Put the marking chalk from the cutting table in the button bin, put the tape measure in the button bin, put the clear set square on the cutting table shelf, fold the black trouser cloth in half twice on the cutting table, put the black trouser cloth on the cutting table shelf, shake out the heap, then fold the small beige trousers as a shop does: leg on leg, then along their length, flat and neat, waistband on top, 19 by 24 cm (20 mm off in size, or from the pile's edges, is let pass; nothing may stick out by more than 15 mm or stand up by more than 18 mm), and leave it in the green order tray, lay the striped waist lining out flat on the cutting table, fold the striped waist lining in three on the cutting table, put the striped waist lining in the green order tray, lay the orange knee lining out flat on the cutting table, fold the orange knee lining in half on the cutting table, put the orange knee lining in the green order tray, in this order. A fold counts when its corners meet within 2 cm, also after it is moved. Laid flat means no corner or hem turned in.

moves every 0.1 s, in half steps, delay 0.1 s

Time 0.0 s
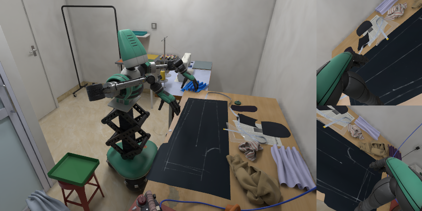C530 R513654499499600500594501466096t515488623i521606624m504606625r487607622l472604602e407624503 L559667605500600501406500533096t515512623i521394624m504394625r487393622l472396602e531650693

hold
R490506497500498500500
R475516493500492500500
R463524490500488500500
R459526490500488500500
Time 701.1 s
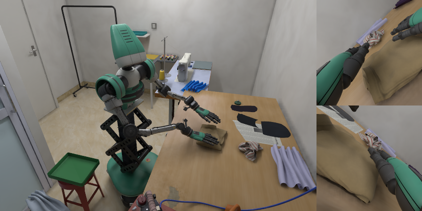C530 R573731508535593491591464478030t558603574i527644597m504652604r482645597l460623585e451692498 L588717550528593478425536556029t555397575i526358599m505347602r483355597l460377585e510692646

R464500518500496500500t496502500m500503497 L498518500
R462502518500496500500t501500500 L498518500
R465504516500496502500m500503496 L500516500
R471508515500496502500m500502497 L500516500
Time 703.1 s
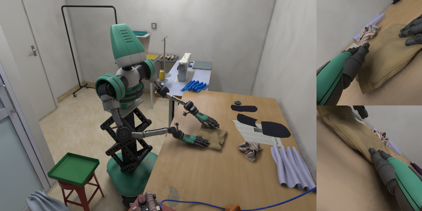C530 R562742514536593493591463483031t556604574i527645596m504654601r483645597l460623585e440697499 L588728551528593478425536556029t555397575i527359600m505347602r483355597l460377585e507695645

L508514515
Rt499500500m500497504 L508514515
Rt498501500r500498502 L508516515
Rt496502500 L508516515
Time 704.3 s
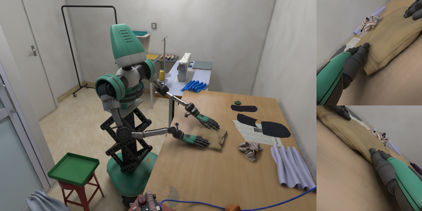C530 R562742514537593493591463483029t555604574i527644597m504653602r482645598l460623585e440697499 L592737559529593478426536556029t555397575i527358599m505347602r483355597l460377585e507693649

Ri500497503 Lt500499500i499497495
Rt501500500 Li499497494
Rt501500500r500499501 Li500497494
Rt501499500 L500502500i500496492
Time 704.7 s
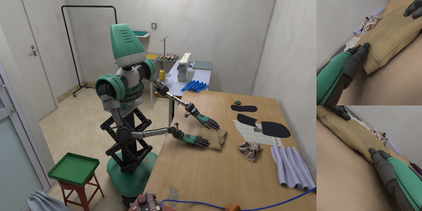C530 R562742514537593493591463483029t556604574i527643597m504653602r482645598l460623585e440697499 L592738560529593478425536556030t556396575i527356597m505347602r483355597l460377585e507693649

Rt502499500 L500504500i500496492
Rt499500500 Li500496492
Rt499500500 L502502500i501497492
Li501497493
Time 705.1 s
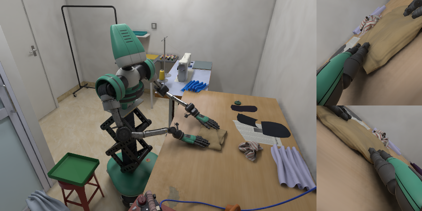C530 R562742514537593493591463483030t557603574i527643597m504653602r482645597l460623585e440697499 L592738560529593478425536556031t556396574i527353592m505346602r483355597l460377585e507694649

Li500502502
Li500505508
L500502500i499507510
Ri499497503 L500504500i500504505
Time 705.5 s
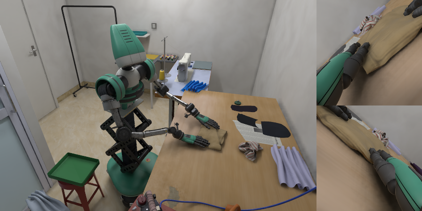C530 R562742514537593493591463483030t555604574i527643597m504653602r482645597l460623585e440697499 L592738560529593478425536556032t556396574i527352590m505346601r483355597l460377585e507694649

L500506500i500502503
Li500501502
L500504500i500502503
hold
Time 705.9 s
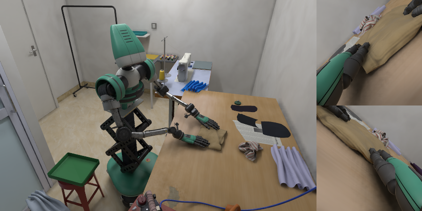C530 R562742514537593493591463483030t555604574i526643597m504653602r482645597l460623585e440697499 L592739560529593478426536556030t556396574i527356596m505346601r483355597l460377585e506694649

Lm499501501
hold
L500504500i500501502m500501502
Ri500497504 L500506500m500501502
L502506500i500502502
Li500501501m500501501
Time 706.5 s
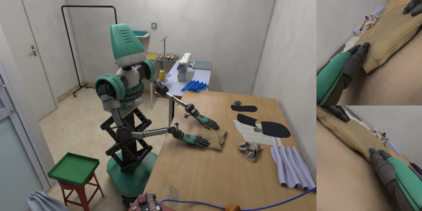C530 R562742514537593493591463483030t555604574i526643597m504653602r482645597l460623585e440697499 L592739560529593478426536556030t556396574i527356596m504346601r483355597l460377585e506694649

Lm500502501
Ri500497503 Li500502501m500501500
L500504500t499500500m500501501
L500506500m500501501
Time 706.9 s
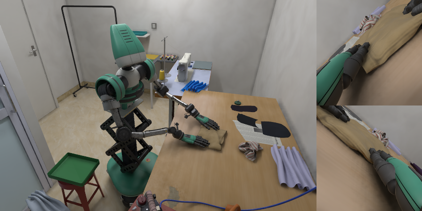C530 R562742514537593493591463483030t555604574i527643597m504653602r482645597l460623585e440697499 L592739560529593478426536556029t556396574i527356597m504347602r483355597l460377585e506694649

L500508500
Li499501502
Lm500502502
Lt499500501
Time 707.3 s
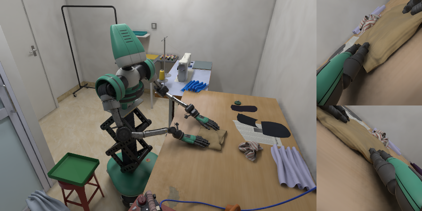C530 R562742514537593493591463483030t555604574i527643597m504653602r482645597l460623585e440697499 L592740560529593478426537556030t555396574i527356596m504346601r483355597l460377585e506694649

Rr499499502 Li500502503
Lm500502503
L500506500
Rr500499500 L500510500
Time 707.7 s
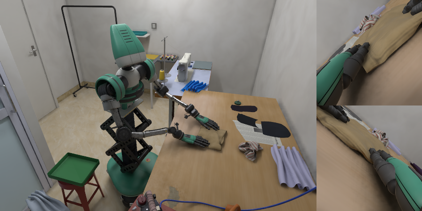C530 R562742514537593493591463483030t555604574i527643597m504653602r482645597l460623585e440697499 L592740560529593478426537556030t555396574i527356596m504346601r483355597l460377585e506694649

Rr500500499 Li500503503m501502503
hold
Rr500500499
Lm500502502
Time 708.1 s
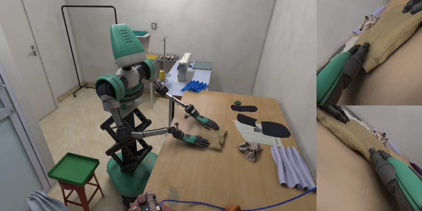C530 R562742514537593493591463483030t555604574i527643597m504653602r482644599l460623585e440697499 L592740560530593477426537556030t555396574i527356596m504346602r483355597l460377585e506694648

Rr500500498 L500508500m500501501
Rr500501497
Ri500498503r500502496 Lm500503503
Rr500503494
Rr500504493 Lm500504503
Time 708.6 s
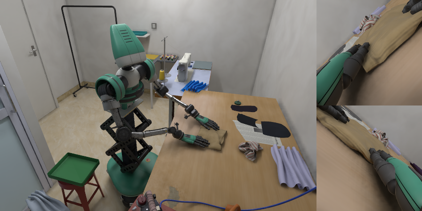C530 R562742514537593493591463483030t555604574i527643597m504653602r482644599l460623585e440697499 L592740560530593477426537556030t555396574i527356596m504346601r483355597l460377585e506694648

Rr500504492 Li499503504
R500502498r500505491 L500504500m501503503
R500492498i500497502 L500492502i499504504
R498478498m499497503r500498503 L500478502
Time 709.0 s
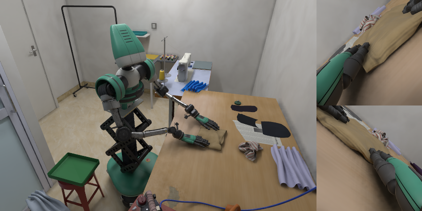C530 R561742514536593493591463483030t555604574i527643597m504653602r482649591l460623585e440697499 L592740560529593477426537556029t555396574i526356597m504347602r483355597l460377585e506694648

R496464496r500495508 L498464504
R489456493i500500499 L493458513i500501501m499500500
R479460488i500502498m500502498 L485462526t501500500i501499499m499498498
R468470481i500502499m501503497 L478470537i501497497e493480549
